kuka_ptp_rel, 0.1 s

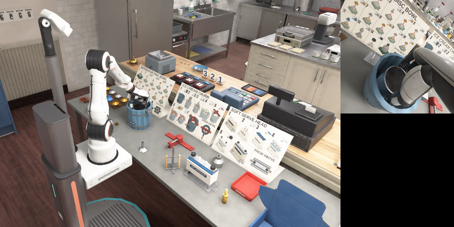R joints -36 4 129 -63 30 75, 509 250 138, 0 -1 -100, 100 -1 0, 59, tips 21 12 177, 21 120 178, 9 64 89, -14 61 80, -31 59 72. Torso joints 510. Base. Camera -501 -1081 1133, 60 60 -53, 73 -69 4

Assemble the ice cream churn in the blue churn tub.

PTP_REL {A1 0.04, A2 0.10, A3 -0.06, A4 -0.05, A5 -0.05, A6 0.05}
GRIP(43.3)
SET_thumb({thumb_x -0.3, thumb_y -4.0, thumb_z 1.0})
SET_index({index_x -1.0, index_y 3.8, index_z 1.0})
